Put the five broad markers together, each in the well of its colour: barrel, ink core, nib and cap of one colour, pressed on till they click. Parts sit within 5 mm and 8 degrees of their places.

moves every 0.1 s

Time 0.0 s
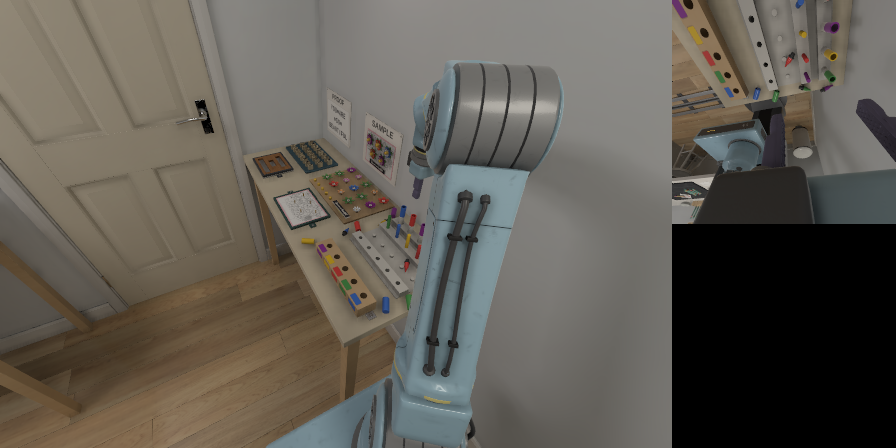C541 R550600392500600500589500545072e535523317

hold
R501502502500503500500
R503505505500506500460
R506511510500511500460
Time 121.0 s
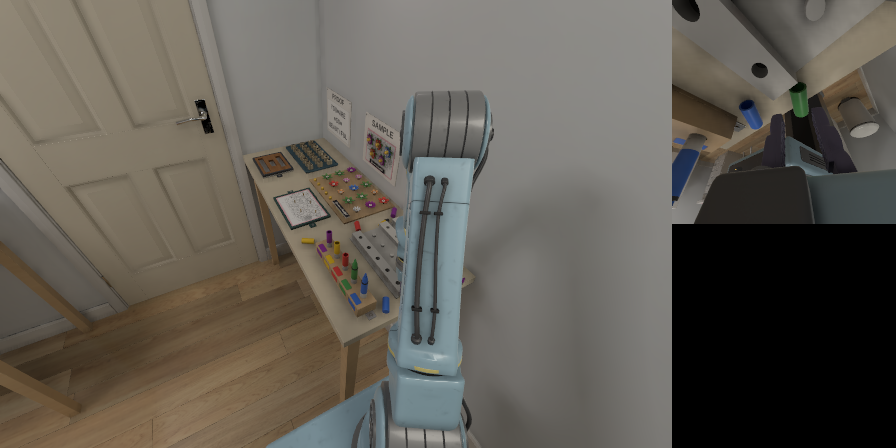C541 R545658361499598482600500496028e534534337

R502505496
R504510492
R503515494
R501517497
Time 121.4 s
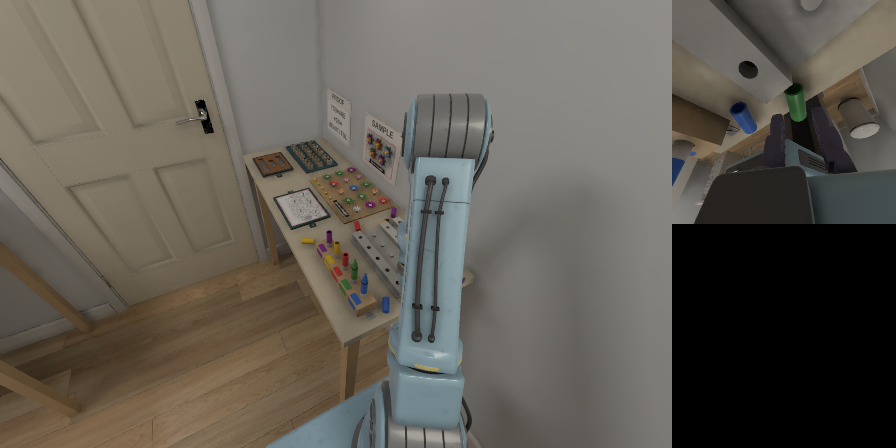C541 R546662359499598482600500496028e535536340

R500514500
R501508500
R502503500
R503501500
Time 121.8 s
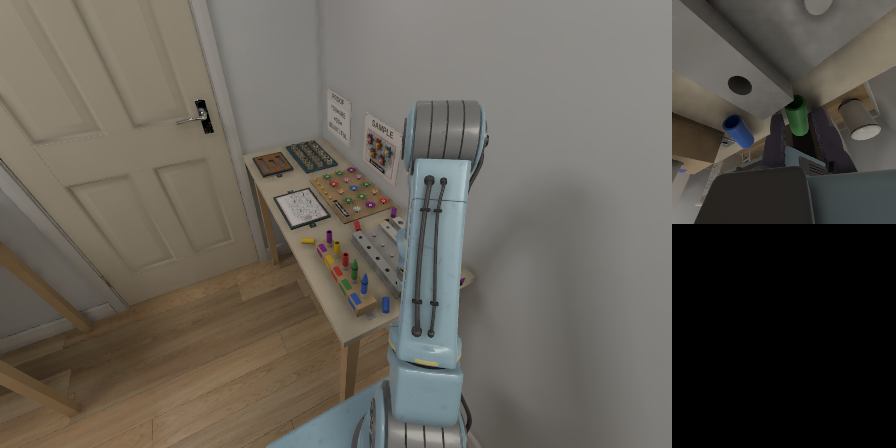C541 R547666359499598482600500496028e536539343

R503500500
hold
hold
R500500500500500500483
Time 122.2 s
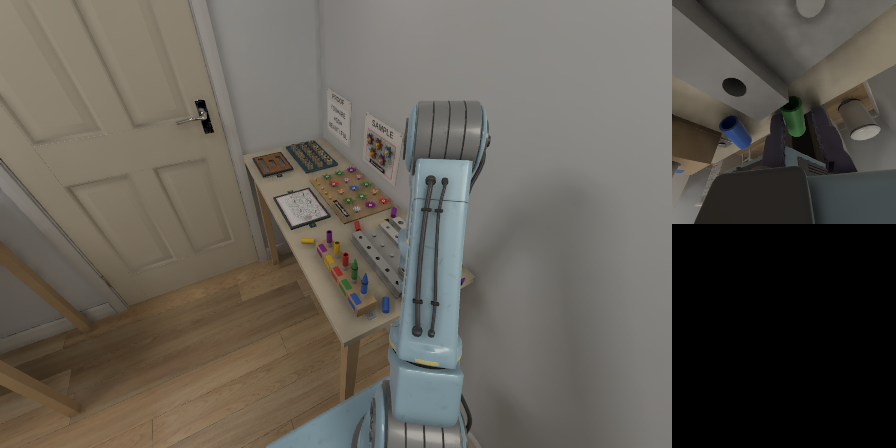C541 R548666359499598482600500496028e537539343

hold
hold
hold
hold
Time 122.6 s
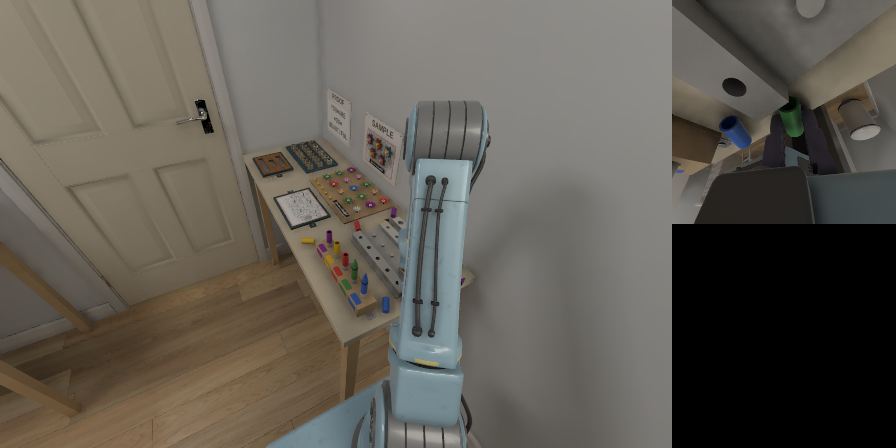C541 R548666359499598482600500496018e537539343

hold
hold
R500500500500500500490
hold
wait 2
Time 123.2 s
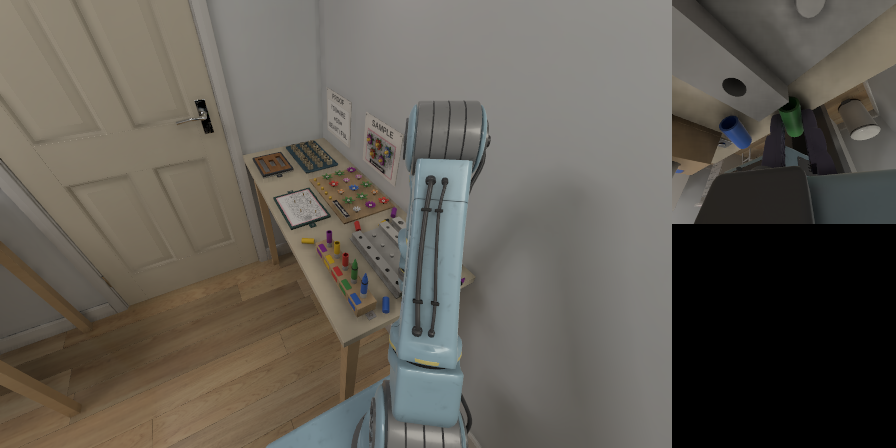C541 R548666359499598482600500496018e537539343

hold
R500492500
R499482500499499500500
R497473499496496500500
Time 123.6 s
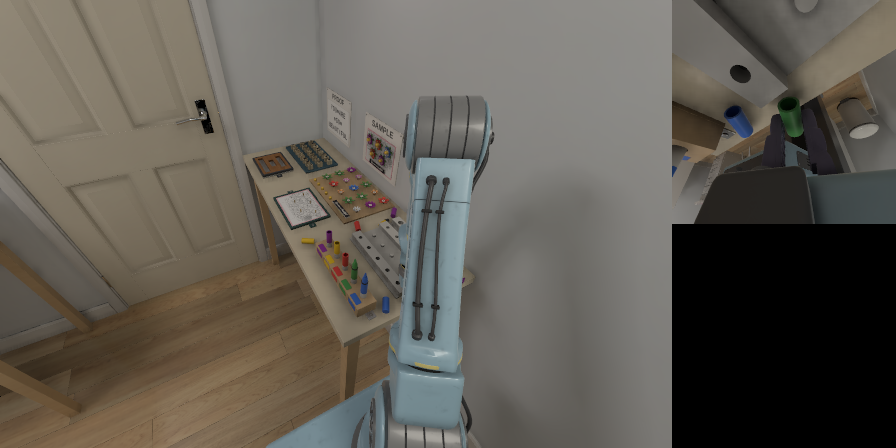C541 R547661359500598481600500497018e536537340

R494468499493492500500
R491465499489488499500
R488465499485483498500
R486470500481480497500
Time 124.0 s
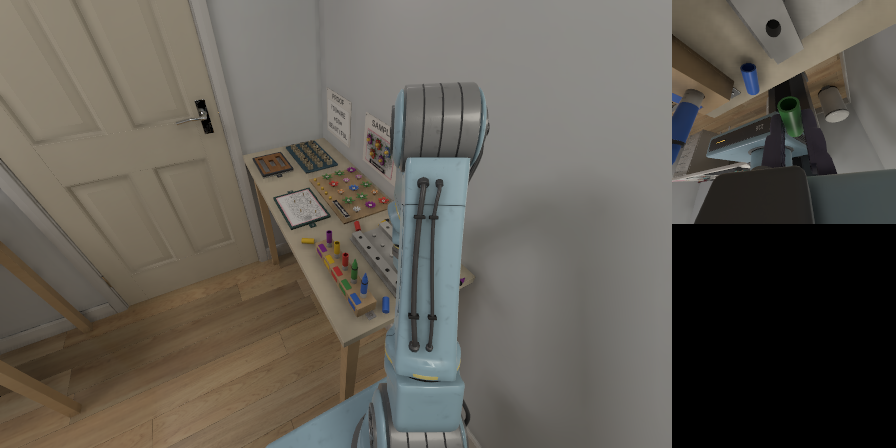C541 R543646358507593465598499518018e529531333

R485474500480478495500
R485478500480477493500
R485481500480477492500
R486484501481478490500
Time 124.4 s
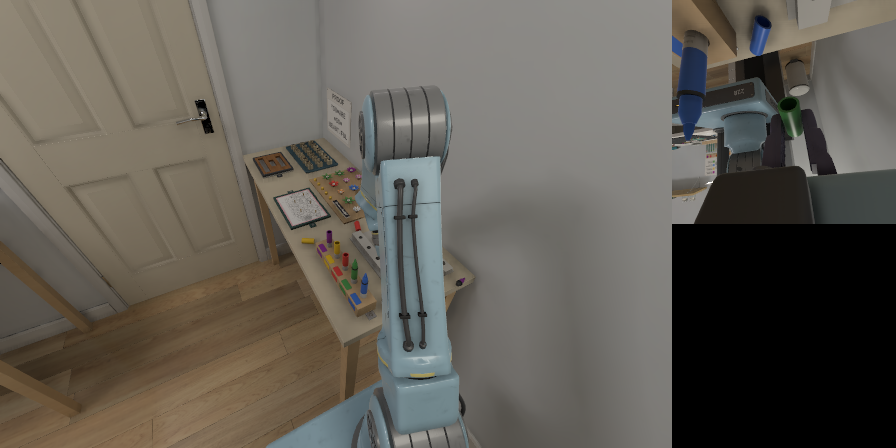C541 R537637358531578446587499549018e520533335

R486485502482477489500
R486486503483477487500
R486487503484477485500
R486488504485477484500
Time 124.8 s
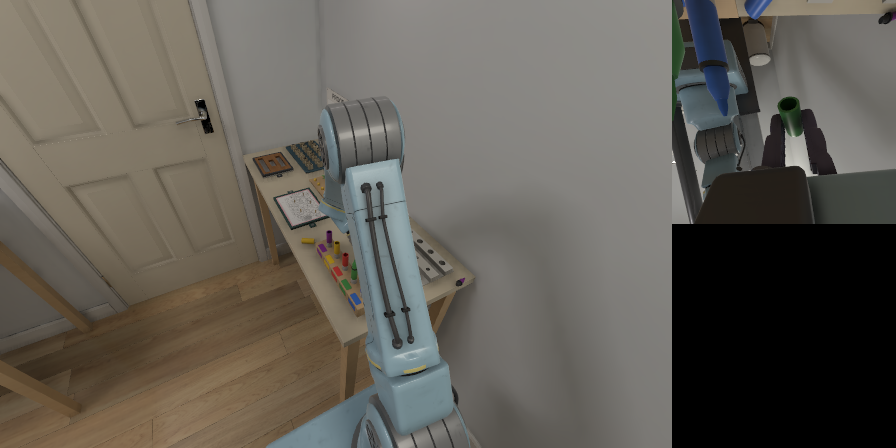C541 R531630360564555446565499576018e508537338

R486489504486477483500
R485489505488477482500
R485489505490477481500
R485490506492477481500
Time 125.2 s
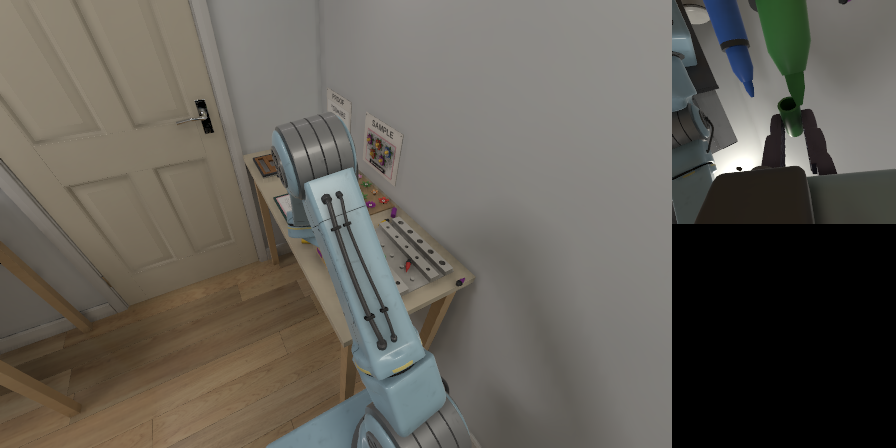C541 R525625362590526466536500593018e493543338

R485491506494477481500
R483492506496477480500
R484494506497478480500
R485498506498481482500
